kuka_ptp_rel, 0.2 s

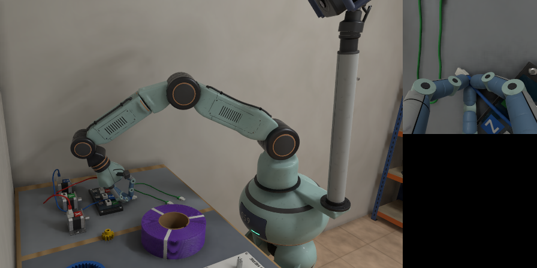R joints 21 49 68 -7 84 -17, 426 -220 16, -54 1 -84, 84 -2 -54, 5, tips 0 -10 144, 9 5 144, -9 5 144. Torso joints 202. Base. Camera 717 724 552, -50 -82 -29, -86 51 6

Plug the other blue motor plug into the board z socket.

PTP_REL {A1 -0.01, A2 0.14, A3 -0.04, A4 0.00, A5 -0.10, A6 0.02}
GRIP(2.9)
SET_index({index_x 1.1, index_y 0.5, index_z 0.8})
SET_middle({middle_x -1.0, middle_y 1.5, middle_z 0.8})
